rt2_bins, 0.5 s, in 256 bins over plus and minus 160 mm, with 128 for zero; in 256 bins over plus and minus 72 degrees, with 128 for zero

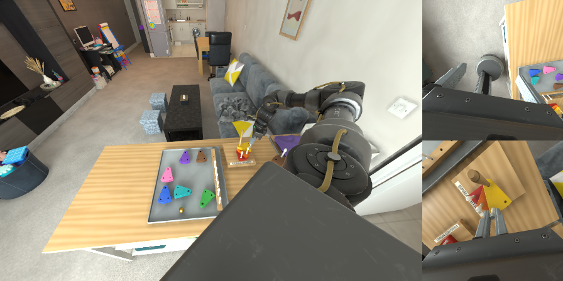R 359 -655 152, 15 8 -99, 49 -87 0, 11. L 450 299 429, 0 0 -100, 44 -90 0, 110. Base. Head -45 45. Camera 108 -58 755, 50 -50 -71, -71 -71 0

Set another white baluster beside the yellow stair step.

0 129 128 119 128 128 128 255 128 128 128 128 128 128 0 128 128 128 128 128
